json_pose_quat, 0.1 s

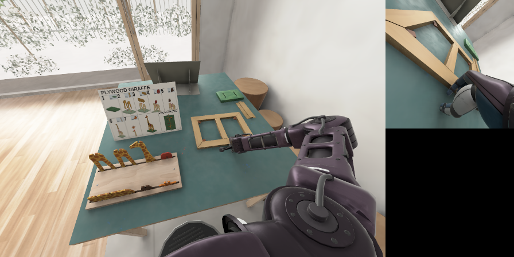R 403 -408 815, -8 -15 -99, 88 -47 0, 11, tips 13 23 105, 12 57 106, 5 36 62, -8 34 55, -18 33 50. Base. Head -24 48. Camera 123 -36 1443, 61 -27 -75, -41 -91 0
{"arm": {"position": [0.403, -0.408, 0.815], "rotation": [0.043, 0.855, 0.511, -0.075], "gripper": 0.011, "thumb": [0.013, 0.023, 0.105], "index": [0.012, 0.057, 0.106], "middle": [0.005, 0.036, 0.062], "ring": [-0.008, 0.034, 0.055], "little": [-0.018, 0.033, 0.050]}, "base": [0.000, 0.000, 0.000], "head": [-0.421, 0.839]}

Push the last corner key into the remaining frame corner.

{"arm": {"position": [0.405, -0.408, 0.815], "index": [0.013, 0.057, 0.106], "middle": [0.005, 0.037, 0.062]}, "head": [-0.418, 0.839]}
